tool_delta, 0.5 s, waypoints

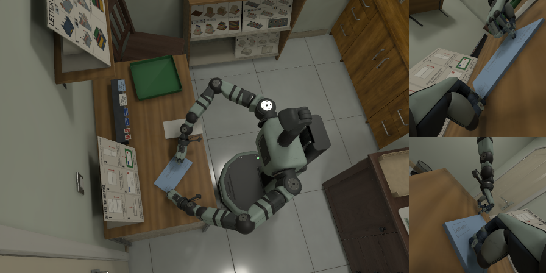R -12 1753 540, -9 94 -34, -21 -35 -91, 0, tips 18 36 68, 15 35 103, 5 36 63, -8 33 56. L -58 1760 356, -24 96 17, 75 29 -60, 0, tips 18 -37 68, 14 -41 105, 5 -37 63, -8 -34 55. Base. Camera 2589, 6 93 37, 100 -7 0

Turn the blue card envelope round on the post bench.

R529520514501501500500t500501500i499503501m500500500r500500500 L481451517500500500500t500500501i499496501m500500500r500500500 B500500500
